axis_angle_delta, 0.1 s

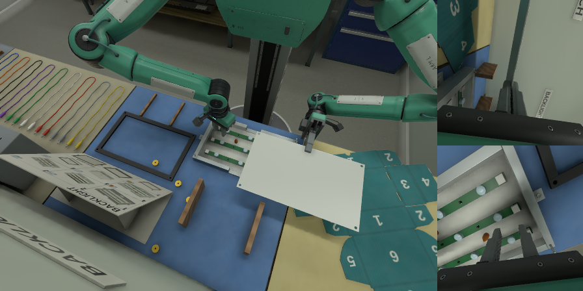R 359 -64 825, 0 0 -100, -30 -95 0, 30. L 362 258 887, 100 0 0, 0 1 100, 1. Base. Camera 793 131 1549, -44 -21 -87, -38 93 -3

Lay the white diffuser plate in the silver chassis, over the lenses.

right position: 0.6 -6.6 -0.5; rotation: 0.00 0.00 -1.00 17.0
left position: -2.1 -5.1 -0.1; rotation: -0.22 -0.85 -0.48 0.4; gripper: 0.0
base: 0.0 0.0 0.0
